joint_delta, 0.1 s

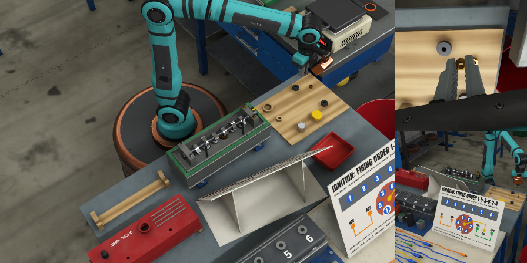R joints -43 -3 105 0 78 34, 475 378 88, 0 -1 -100, -15 99 -1, 12. Camera 1324 -681 1553, -49 31 -81, 61 79 -7

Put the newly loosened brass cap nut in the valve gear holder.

R482519510504469607488
